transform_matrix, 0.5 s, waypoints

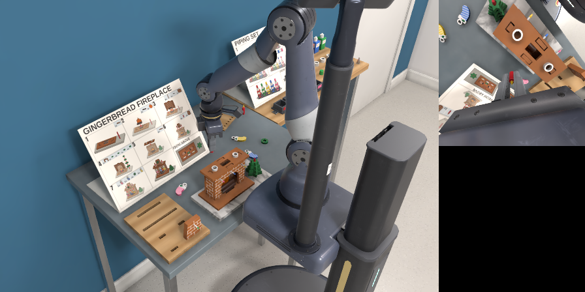R 370 91 165, 0 0 -100, -86 52 -1, 11. Base. Camera -425 840 1060, 55 -54 -63, -70 -71 0
matrix: -0.517 -0.856 0.004 0.370 -0.856 0.517 -0.003 0.091 0.001 -0.005 -1.000 0.165; gripper: 0.011
base: 0.000 0.000 0.000

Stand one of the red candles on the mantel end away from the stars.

matrix: -0.504 -0.864 0.001 0.305 -0.864 0.504 -0.001 0.138 0.000 -0.001 -1.000 0.186; gripper: 0.009
